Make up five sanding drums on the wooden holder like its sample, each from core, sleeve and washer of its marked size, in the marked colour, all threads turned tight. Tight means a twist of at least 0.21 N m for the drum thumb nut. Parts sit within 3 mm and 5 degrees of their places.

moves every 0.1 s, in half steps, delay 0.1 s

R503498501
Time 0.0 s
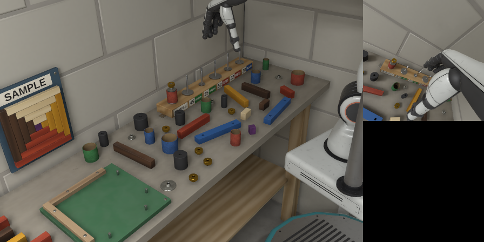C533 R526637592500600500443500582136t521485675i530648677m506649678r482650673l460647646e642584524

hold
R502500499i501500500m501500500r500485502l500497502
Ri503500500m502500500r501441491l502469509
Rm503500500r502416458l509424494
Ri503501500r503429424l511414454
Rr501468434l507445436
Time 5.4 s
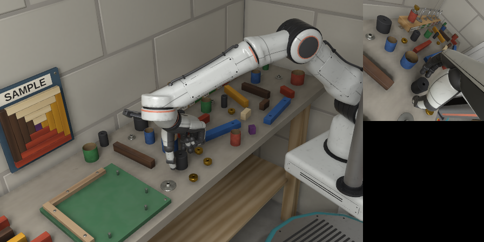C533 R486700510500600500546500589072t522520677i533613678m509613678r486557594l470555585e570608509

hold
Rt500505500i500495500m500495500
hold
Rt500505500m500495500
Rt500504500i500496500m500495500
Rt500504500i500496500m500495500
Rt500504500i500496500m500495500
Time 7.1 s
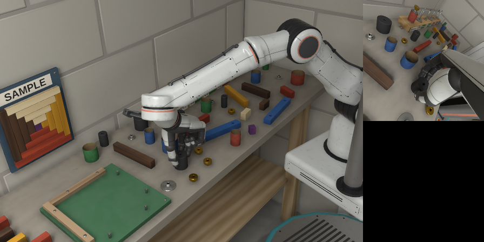C533 R486699510500600500546500589038t521535677i533595678m508595678r486557594l470555585e571608509

Rt501512498i500498499m500494498r500501498l500500499
Rt501520496i499494498m500490497r500500496l501500496
Rt501517497m500491498r500500496
Rt501517496i499492498m500490497r500500496l501501496
Rt501518496r500500496l501501496
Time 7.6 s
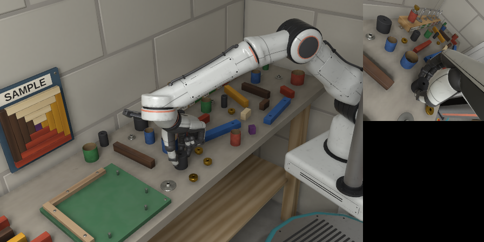C533 R486699510500600500546500589036t522538676i534595678m509595678r486557590l470555581e571608509

Rm500490496r500500496
Ri499492498m500489496r500501496l500501497
R501494502t501519495i499491498r500501496l500501497
R501486502t501520495r500501496l500501497
R504478505r499501496l500501497
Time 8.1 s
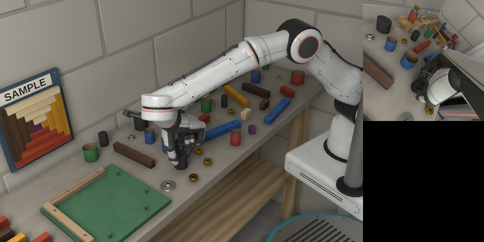C533 R486699510500600500546500589035t522538676i534594677m509594678r486557584l470557576e571608509

R507476512t501521495
R511474526t501522494i498490498m499488496r499502498l500501498
R514476540t502525493i498489497m499487495l500501499
R521474556499498498500r500502499
R526472573499496498500r500502499
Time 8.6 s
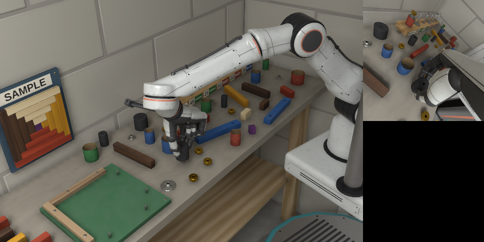C533 R488693515499600500546500589035t522538676i534594678m508594678r486559580l469559573e574605512

R529466590500496500500
R532462608502496499500
R532462617502496499500
R528462618502494499500
R522464619502494499500
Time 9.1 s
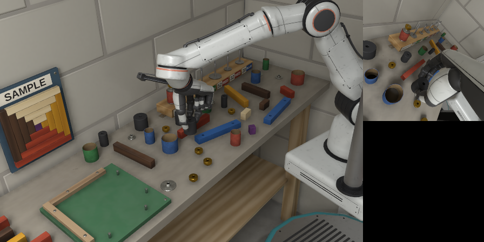C533 R495685541500600499542501591035t522538676i534594678m508594678r486561580l469559572e586595523

R515464619502494499500
R512466621503494501500
R508466622504494500500
R504466624504494500500
R501466626503494501500
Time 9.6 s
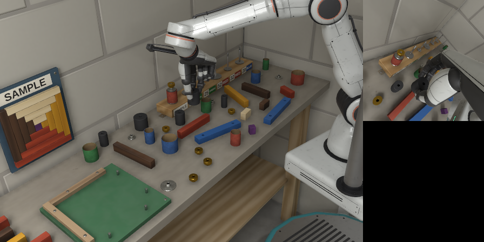C533 R499675574500600499536501593035t522538676i534594678m508594678r486561580l469559572e593591533

R497468623503494501500
R495470613503496501500
R497474601504496500500
R497478586
R496482562503498501500
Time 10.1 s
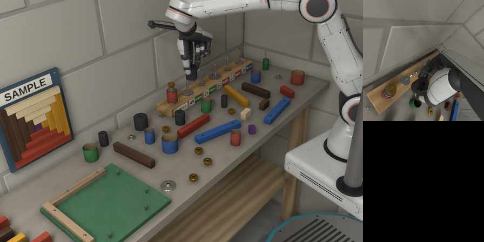C533 R498668606501600499531501595035t522538676i534594678m508594678r486561580l469559572e590593542

R498486546
R501490528
R500494511
hold
hold
